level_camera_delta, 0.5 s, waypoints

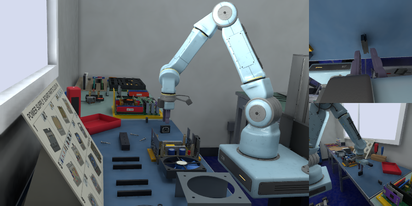R 73 351 1274, 0 100 0, -31 0 95, 22. Base. Camera 411, 1 21 98, 100 -6 0

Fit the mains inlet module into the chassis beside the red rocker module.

R498521504500502500500 B500500500
